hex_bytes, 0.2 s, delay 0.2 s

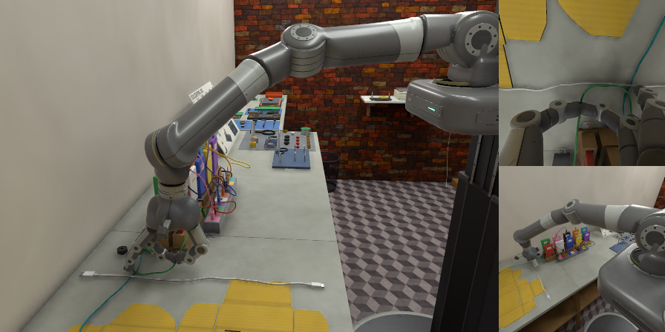R -174 504 755, -6 100 8, -99 -7 11, 0, tips 0 -12 157, 30 98 175, 0 6 160, -30 98 175. Base. Camera 1338, 0 34 94, 100 1 0

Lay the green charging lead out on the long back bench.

8B37FF75E800800800FFC8008008008008008008008008008007DD80F800800800
